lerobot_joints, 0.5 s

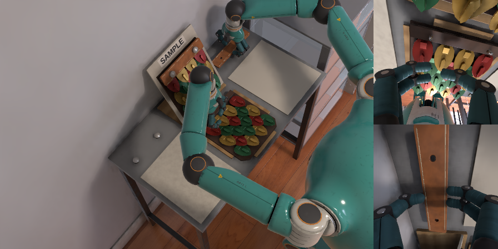R joints 114 69 -82 74 -85 80 37, 646 -310 23, 9 -1 -100, -99 11 -9, 35, tips 0 -27 130, 12 25 129, -12 25 130. L joints 120 35 -72 74 -76 99 -20, 517 -7 59, -23 0 -97, 6 -100 -1, 15, tips 0 17 129, 12 -15 130, -12 -15 130. Torso joints 331. Base. Camera 72 649 1546, 32 -35 -88, -84 -54 -9
{"right_j1.pos": 113.5, "right_j2.pos": 69.0, "right_j3.pos": -82.0, "right_j4.pos": 73.9, "right_j5.pos": -84.8, "right_j6.pos": 79.9, "right_j7.pos": 37.0, "right_grip.pos": 28, "right_thumb_x.pos": 0.0, "right_thumb_y.pos": -27.3, "right_thumb_z.pos": 130.4, "right_index_x.pos": 11.5, "right_index_y.pos": 25.1, "right_index_z.pos": 129.5, "right_middle_x.pos": -11.5, "right_middle_y.pos": 25.1, "right_middle_z.pos": 129.6, "left_j1.pos": 120.1, "left_j2.pos": 34.7, "left_j3.pos": -72.5, "left_j4.pos": 73.8, "left_j5.pos": -75.8, "left_j6.pos": 98.8, "left_j7.pos": -19.5, "left_grip.pos": 12, "left_thumb_x.pos": 0.0, "left_thumb_y.pos": 16.7, "left_thumb_z.pos": 128.5, "left_index_x.pos": 11.5, "left_index_y.pos": -15.0, "left_index_z.pos": 129.9, "left_middle_x.pos": -11.5, "left_middle_y.pos": -15.0, "left_middle_z.pos": 130.4, "t1.pos": 331.0, "forward.pos": 0.0, "left.pos": 0.0, "turn_left.pos": 0.0}

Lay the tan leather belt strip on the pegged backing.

{"right_j1.pos": 117.0, "right_j2.pos": 83.7, "right_j3.pos": -80.3, "right_j4.pos": 106.8, "right_j5.pos": -86.1, "right_j6.pos": 81.3, "right_j7.pos": 56.4, "right_grip.pos": 16, "right_thumb_x.pos": 0.0, "right_thumb_y.pos": -12.3, "right_thumb_z.pos": 122.3, "right_index_x.pos": 11.5, "right_index_y.pos": 15.2, "right_index_z.pos": 126.5, "right_middle_x.pos": -11.5, "right_middle_y.pos": 14.8, "right_middle_z.pos": 126.6, "left_j1.pos": 119.1, "left_j2.pos": 50.4, "left_j3.pos": -74.1, "left_j4.pos": 77.6, "left_j5.pos": -75.4, "left_j6.pos": 89.8, "left_j7.pos": 20.6, "left_grip.pos": 12, "left_thumb_x.pos": 0.0, "left_thumb_y.pos": 16.5, "left_thumb_z.pos": 129.6, "left_index_x.pos": 11.5, "left_index_y.pos": -15.3, "left_index_z.pos": 130.8, "left_middle_x.pos": -11.5, "left_middle_y.pos": -14.9, "left_middle_z.pos": 130.5, "t1.pos": 331.9, "forward.pos": 0.0, "left.pos": 0.0, "turn_left.pos": 0.0}
